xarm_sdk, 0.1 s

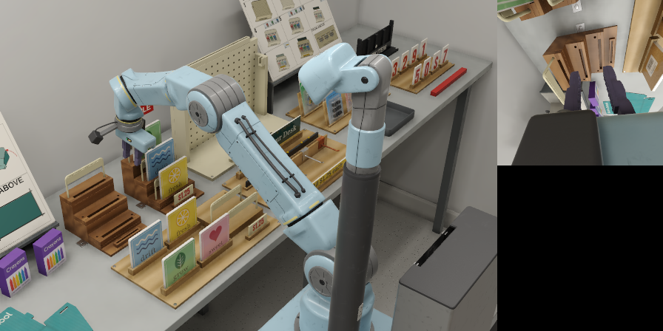R 728 -53 1057, 15 1 -99, -99 0 -15, 30. Base. Camera -451 921 2017, 52 -65 -55, -78 -63 1
arm.set_servo_cartesian([728.2, -53.3, 1056.7, -171.7, 0.5, -89.8])
arm.set_gripper_position(354)
base.move(0.0, 0.0, 0.0)

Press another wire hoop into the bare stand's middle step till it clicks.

arm.set_servo_cartesian([689.2, -87.4, 1046.8, -174.0, 0.4, -89.8])
base.move(0.0, -0.2, 0.0)
